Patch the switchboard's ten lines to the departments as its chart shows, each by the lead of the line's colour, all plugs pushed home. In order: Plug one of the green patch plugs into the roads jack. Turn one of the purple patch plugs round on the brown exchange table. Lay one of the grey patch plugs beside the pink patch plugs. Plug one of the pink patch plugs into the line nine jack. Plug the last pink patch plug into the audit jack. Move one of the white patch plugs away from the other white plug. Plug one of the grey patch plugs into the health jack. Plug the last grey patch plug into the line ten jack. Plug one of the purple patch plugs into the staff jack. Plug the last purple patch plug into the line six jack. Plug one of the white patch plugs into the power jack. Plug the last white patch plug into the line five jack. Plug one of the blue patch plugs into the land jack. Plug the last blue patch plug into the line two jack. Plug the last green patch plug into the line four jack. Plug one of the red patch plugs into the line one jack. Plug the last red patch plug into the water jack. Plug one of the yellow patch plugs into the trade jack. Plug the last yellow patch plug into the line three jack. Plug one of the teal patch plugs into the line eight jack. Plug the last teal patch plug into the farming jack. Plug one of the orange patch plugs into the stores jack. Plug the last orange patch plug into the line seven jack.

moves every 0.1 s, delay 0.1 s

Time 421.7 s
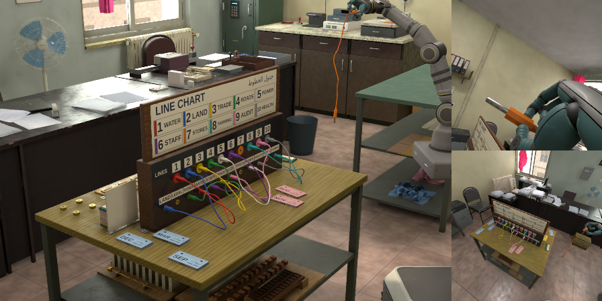C519 R625573894454554430430429492002t515529590i515549591m506538553e712613888

B514553469
B516557467
B517562465
B519565462
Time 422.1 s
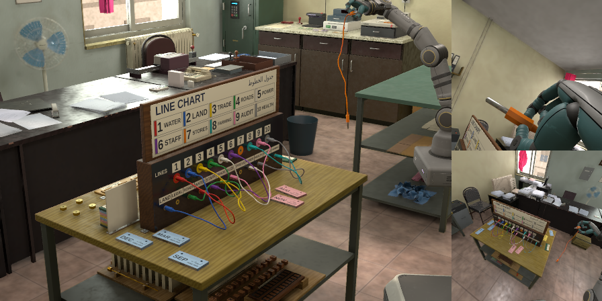C519 R621573882447554435429429498002t515529590i515549591m506538553e706613869

B520568460
B520570459
B520573458
B521574457
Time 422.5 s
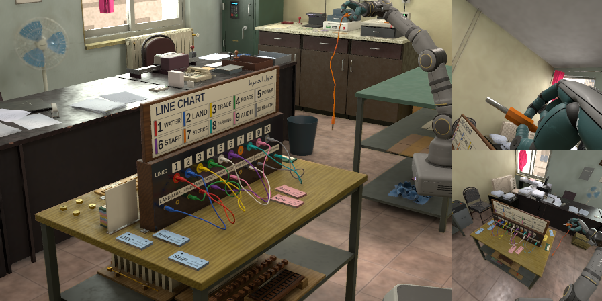C519 R613573868440554441430429507002t515529590i515549591m506538553e697613845

Rt504524484i506476477 B522574457
B522574457
B522574457
B521573457
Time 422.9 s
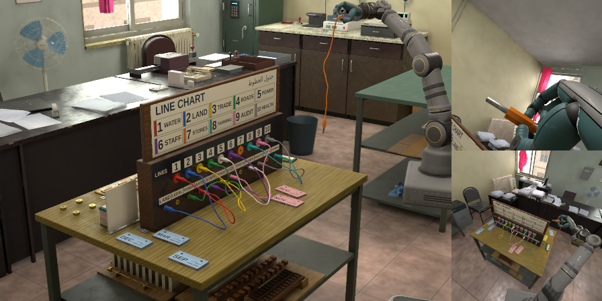C519 R603573855433554449431429515002t515528590i515549591m506538553e683613822

B520571458
B519569460
B519566462
B518562464
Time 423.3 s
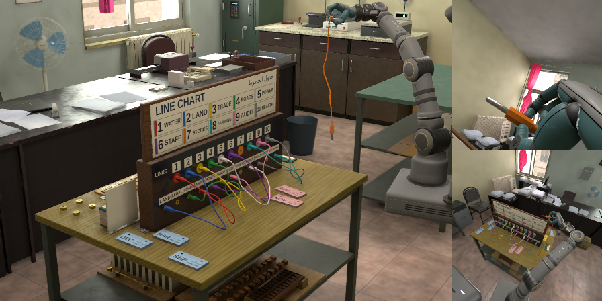C519 R592573843428554457433429523002t515528590i515549591m506538553e668613801

B517558466
B515554469
B513550472
B511544475
